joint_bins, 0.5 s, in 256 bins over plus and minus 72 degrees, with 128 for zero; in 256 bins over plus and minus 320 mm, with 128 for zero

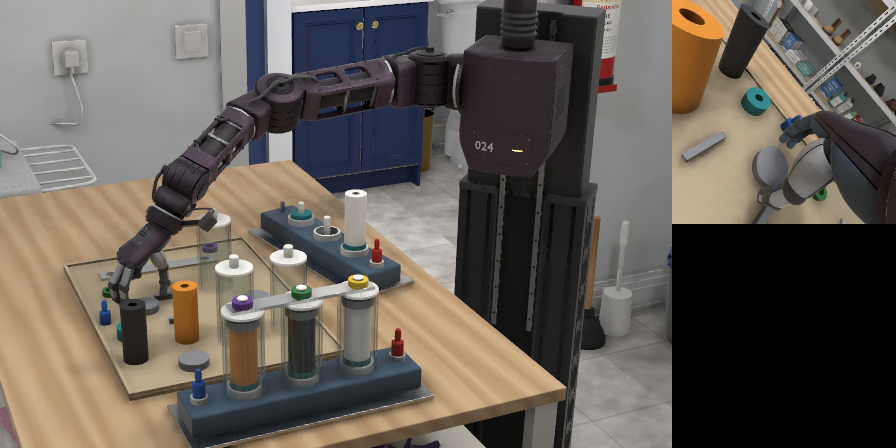R joints 90 45 -116 45 86 -40 38, 648 -439 33, 0 0 -100, 89 -46 0, 58, tips 13 4 104, 20 74 105, 6 75 105, -8 34 55, -18 32 50. Torso joints 665. Base. Camera 2026 523 847, -84 -38 -38, -41 91 1

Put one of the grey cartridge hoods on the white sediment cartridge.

126 127 128 127 127 130 129 125 128 131 128 128 125 128 128 125 128 128 128 128 128 128 128 128 128 128 128
